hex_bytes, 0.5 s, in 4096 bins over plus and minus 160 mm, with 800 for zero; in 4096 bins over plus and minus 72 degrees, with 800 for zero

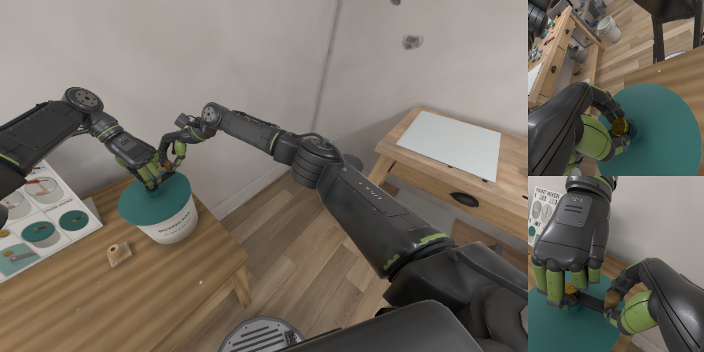R -293 389 426, -36 84 -40, -86 -15 48, 15, tips 16 32 124, 24 63 125, 7 61 125, -10 43 56, -22 41 51. L -336 391 362, 0 100 0, -91 0 41, 25, tips 16 -27 124, 24 -67 126, 6 -66 125, -10 -41 57, -22 -40 52. Base. Camera 621, 0 72 70, 100 0 0

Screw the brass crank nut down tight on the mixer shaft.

80A801803800800800FFD7F57FE80E80080080080080080080080080080080080081B7F37EE7FB7FA16FA317F181E80E8037D28028017DB80280280184C80980A82F800800800
